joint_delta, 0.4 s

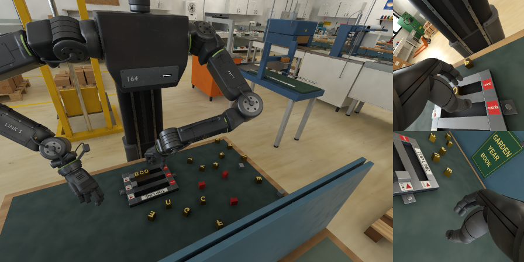R joints -35 75 -31 128 -13 -27 62, 242 -261 926, 0 0 -100, 87 49 0, 38, tips 12 14 104, 20 64 105, 5 65 105, -8 34 55, -18 33 50. L joints 50 20 -106 109 80 -61 -71, 174 -18 928, 0 -1 -100, 92 39 -1, 38, tips 13 -13 105, 20 -65 106, 5 -64 105, -8 -35 52, -18 -33 47. Torso joints 923. Base. Camera 751 -171 1474, -73 42 -54, 46 88 5

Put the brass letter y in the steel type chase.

R619335350544542354296500t500500500i500500500m500500500r500500500l500500499 L451734546609391647682499t500499500i501499500m500500500r500500503l500500501 B500500500
